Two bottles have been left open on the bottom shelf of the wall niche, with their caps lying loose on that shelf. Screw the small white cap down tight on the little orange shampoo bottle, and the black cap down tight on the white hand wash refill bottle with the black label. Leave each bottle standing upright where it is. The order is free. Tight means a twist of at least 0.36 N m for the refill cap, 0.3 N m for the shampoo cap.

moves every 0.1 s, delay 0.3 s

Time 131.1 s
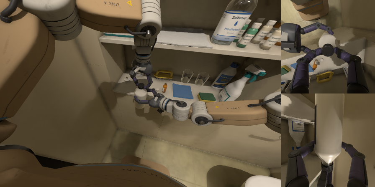C548 R500600341429527565432500427062t500460646i500539646e595552279 L500584341496600504412495547029t500522646i500477646e458503307

L499498499499539502500t500476489i500539480
L499498499498550502500t500475489e504491492
L499498498498555502500t500473487i500542477
L499498498498557502500t500470485i500546473
L499498498498558502500t500468483i500548470e502499498
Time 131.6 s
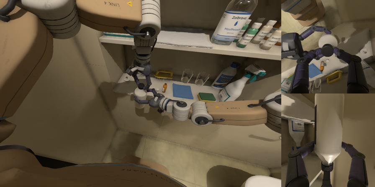C548 R500600341429527565432500427062t500460646i500539646e595552279 L500584341496600504431495573027t500520645i500477646e458502306

L499498499498557502500
L498499499498557502500e501502501
L499498498498558502500e501502501
L499498498498557502500e501503502
L499498498498557502500e501503501
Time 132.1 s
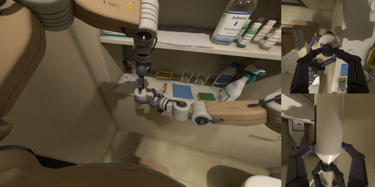C548 R500601341429527565432500427062t500460646i500539646e595552279 L500584341496600503524498597026t500521645i500478646e459499303

L499498498498558502500e501503501
L499498498498555502500
L499498498499546501500e502501500
L499498498499536501500
L499498499499524500500
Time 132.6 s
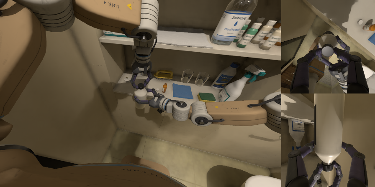C548 R500601341429527565432500427062t500460646i500539646e595552279 L500584341496600503596503529026t500521645i500478646e459499304

L499498499500517500500e502501501
L499498498500512500500
L499498498500511501500e502504502
L499498498499512501500
L499498498499512500500
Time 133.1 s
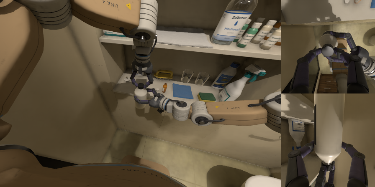C548 R500600341429527565432500427062t500460646i500539646e595552279 L500584341497600504596504471026t500521645i500478646e458498303

L499498498500512500500
L499498498500513500500e502503501
L499498498500513501500
L499498499499512501500
L499498499500510500500
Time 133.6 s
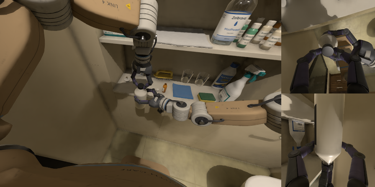C548 R500601341430527566432500427062t500460646i500539646e595552279 L500584341497600504588505452026t500521645i500478646e458498303

L499498498500507500500
L499498498500505500500
L499498498500505500500
L499498499500505500500
L499498499500506500500
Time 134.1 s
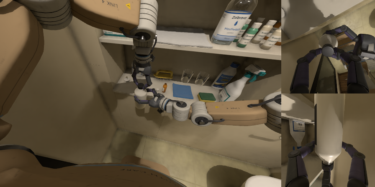C548 R500600341430527566431500427062t500461645i500539646e595552279 L500584341496600504578505438026t500520645i500478646e458498303

L500498498500506500500
R500498499500500500500 L499499498500499500500
hold
hold
hold
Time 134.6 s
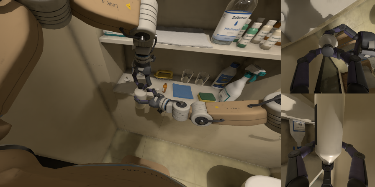C548 R500600341430527566431500428062t500461645i500539646e595552279 L500584341496600504574505433026t500520645i500478646e458498303

hold
L499498499500509500500
L499498499500515500500e500503502
L499499498500512500500
L499499498500506500500
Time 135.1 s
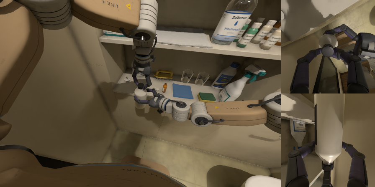C548 R500600341431528567430500428062t500461645i500540646e595552279 L500584341496600504576505435026t500520645i500478646e459498303

hold
R499498498
Lt500475489i500538480
Lt500491497i500514495
R499498498500497500500 Lt500501500i500499500
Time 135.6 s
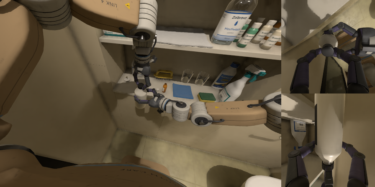C548 R500600342431528567430500429062t500461645i500540647e595552279 L500584341497600504567505426026t500520645i500478646e458498304

Rt500535489i500445475 Lt500503500i500497500
R500498499 Lt500505500i500496500
Lt500510500i500491500
Lt500510500i500493500
Lt500506500
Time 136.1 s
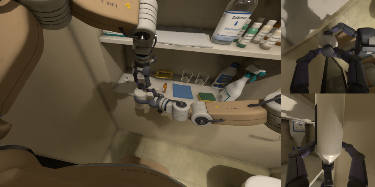C548 R500600341430528566431499427062t500461645i500540647e595552279 L500584341497600504566505425031t500523645i500476646e458498304

hold
hold
L499497498
R500498499501501500500 L497491497500498498500
L494484495500496496500
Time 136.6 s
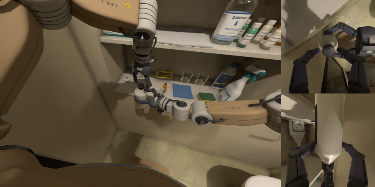C548 R500600341430528565432499427062t500461645i500540647e595552279 L500584341497600504566505425048t500533645i500468646e458498304

R501496502500502500500 L492481494500494495500
R503494508499503500500 L492481494501493495500
R508490517499506500500 L495486496502492495500
R511488525500508499500 L497492498504491496500
R513490533499510499500 L498495498505491496500
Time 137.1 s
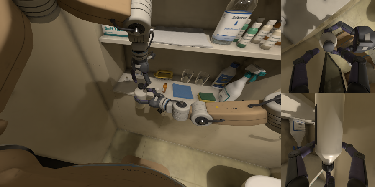C548 R500600342431527567431500428062t500461645i500540647e595552279 L499579340501600504569502428049t500533645i500468646e452495303

R513492538499511499500e487494506 L498496498505491496500
R513495540499512499500e483497507 L498496499505492496500
R512496541499512499500e481501506 L497496499505492496500
R512498542499512499500e477504506 L498496498505492496500
R512498542499512499500e473505506 L498496498504493497500
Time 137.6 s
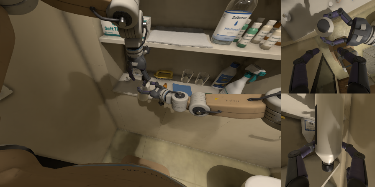C548 R506597357441529575421499439062t500461645i500540647e593549281 L497575339508599512580501440049t500533645i500468646e443492304

R511499541499511499500e470507505 L499497498503495498500
R511500539499511499500e466508504 L500497499502497499500
R508503525 L500498499
R504504509500504500500
R502504501
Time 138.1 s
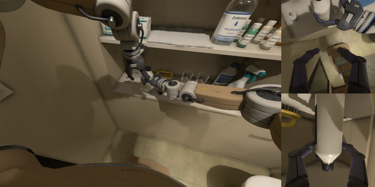C548 R513596379457532585411499455062t500461645i500540647e581551284 L497574339511597520587500450049t500533645i500468646e439491304

R500502499
R500501498
hold
hold
hold
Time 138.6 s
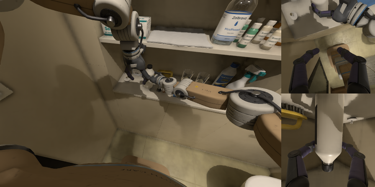C548 R515599387464532587408499462062t500461645i500540647e574554284 L496574339512597521587500451049t500533645i500468646e439491304

hold
hold
R501497498 L501499498
hold
R501497498
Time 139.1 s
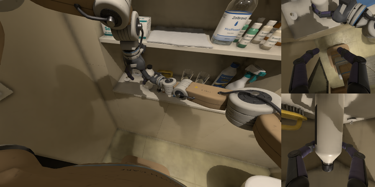C548 R515600386464532587408500462062t500461645i500540647e574554284 L496574339512597521587500451049t500533645i500468646e439491304

hold
hold
R500500498
R499502499
R499503499
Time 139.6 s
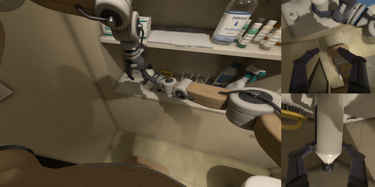C548 R515599386464532587408500462062t500461645i500540647e574554284 L497574339511597521587500451049t500533645i500468646e439491304

R499502499t500527494i500456485
Rt500509499i500484498
Rt500499500i500501500
Rt500497500i500503500
Rt500496500i500505500
